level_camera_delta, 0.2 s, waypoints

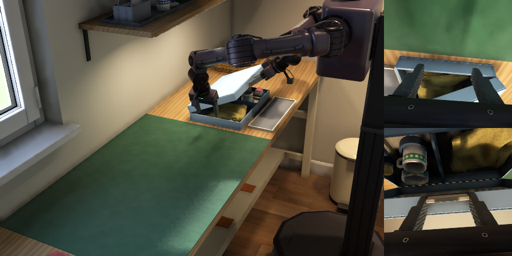R 264 795 1978, -69 64 34, -45 0 -90, 60. L 45 849 1779, 18 91 37, -90 0 43, 71. Base. Camera 954, -1 46 89, 100 2 0

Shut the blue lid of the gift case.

R511521494502500503497 L500500500500500500500 B500500500
